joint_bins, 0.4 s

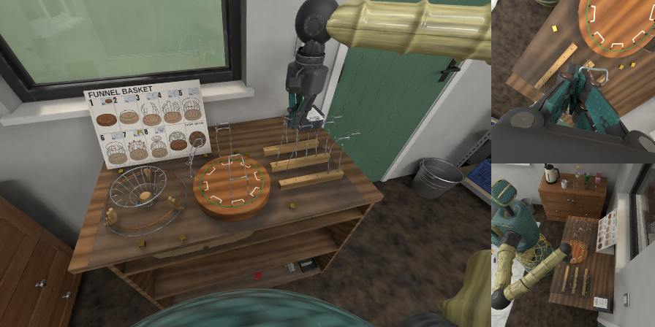R joints 130 55 68 118 -65 -90 -64, 605 -236 1138, -1 0 -100, 85 53 0, 1. Torso joints 607. Base. Head -9 44. Camera 131 -14 1459, 71 -11 -70, -16 -99 0

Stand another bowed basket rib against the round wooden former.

135 103 119 129 137 147 239 0 128 128 128 128 128 128
